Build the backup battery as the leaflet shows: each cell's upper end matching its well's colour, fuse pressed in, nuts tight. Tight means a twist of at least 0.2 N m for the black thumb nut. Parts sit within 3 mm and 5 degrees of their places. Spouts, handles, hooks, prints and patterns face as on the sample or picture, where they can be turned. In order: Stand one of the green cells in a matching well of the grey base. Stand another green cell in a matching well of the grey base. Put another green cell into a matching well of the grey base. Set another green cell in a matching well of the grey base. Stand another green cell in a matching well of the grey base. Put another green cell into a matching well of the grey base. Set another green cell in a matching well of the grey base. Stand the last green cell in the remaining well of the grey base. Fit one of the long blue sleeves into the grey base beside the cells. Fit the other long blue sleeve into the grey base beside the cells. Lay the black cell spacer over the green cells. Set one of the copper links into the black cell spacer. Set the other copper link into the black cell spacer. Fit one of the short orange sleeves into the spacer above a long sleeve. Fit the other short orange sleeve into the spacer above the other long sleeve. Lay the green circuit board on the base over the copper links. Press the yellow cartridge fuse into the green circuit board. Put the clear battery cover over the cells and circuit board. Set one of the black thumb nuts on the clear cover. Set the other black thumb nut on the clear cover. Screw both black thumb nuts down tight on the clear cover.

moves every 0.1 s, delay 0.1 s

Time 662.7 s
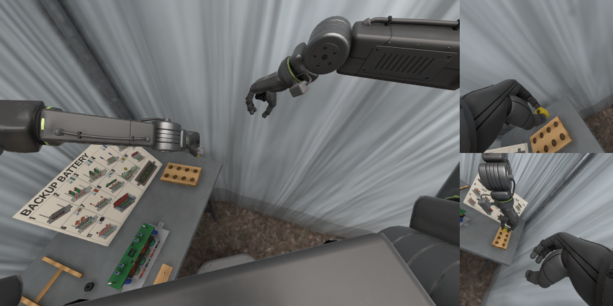C553 R522568337499600500417500556021t513523604i520556605m505557605r492534555l482533550e608524290 L472611335500600500483500401002t513472605i513450605m505463555r492465550l482466545e405534283

B504497546
B504497554
B505496561
B505496566
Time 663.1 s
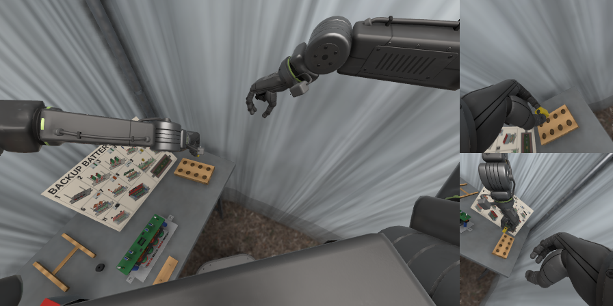C553 R523568337499600500417500556021t513523604i520556605m505557605r492534555l482533550e609524290 L472611335500600500483500401002t513472605i513450605m505463555r492465550l482466545e405534283

B506496571
B506495575
Lt502494498 B506495578
B506495580
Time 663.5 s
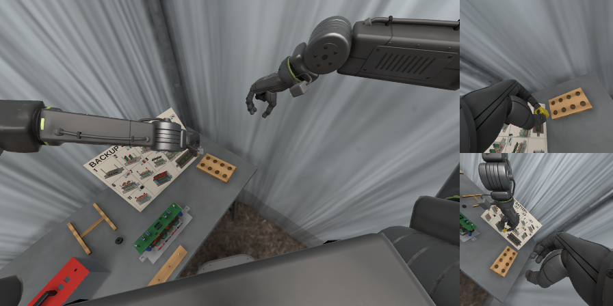C553 R523568337500600500417500556021t513523604i520556605m505557605r492534555l482533550e609524290 L472611335500600500483500401002t513472605i513450605m505463555r492465550l482466545e405534283

L500499498 B507495581
B507495581
B506495580
B506495577
